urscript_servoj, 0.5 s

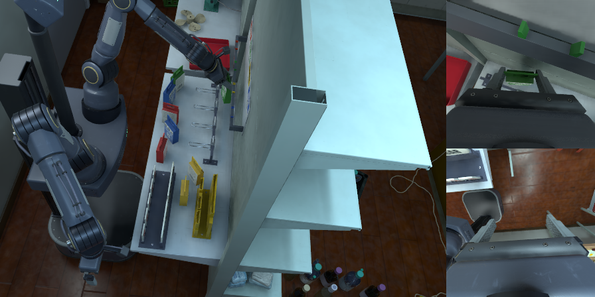R joints 51 -3 -5 93 -12 73 -54, 226 -548 223, 0 0 -100, 0 -100 0, 110. L joints -23 20 -20 105 -60 27 63, 571 252 200, 64 18 -74, 27 -96 0, 64. Torso joints 561. Base. Camera 459 -895 1436, 7 55 -83, 99 7 13
servoj([0.8867, -0.0500, -0.0872, 1.6244, -0.2099, 1.2790, -0.9426]) # right
rq_move(0) # right
servoj([-0.3959, 0.3456, -0.3443, 1.8314, -1.0433, 0.4748, 1.0928]) # left
rq_move(107) # left
set_torso([0.561])
set_base([0.000, 0.000, 0.0000])

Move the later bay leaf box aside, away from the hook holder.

servoj([0.8861, -0.0496, -0.0865, 1.6243, -0.2105, 1.2788, -0.9413]) # right
servoj([-0.4390, 0.0186, -0.3591, 2.1410, -1.0581, 0.4438, 0.9204]) # left
rq_move(108) # left
set_base([0.000, 0.000, 0.0001])
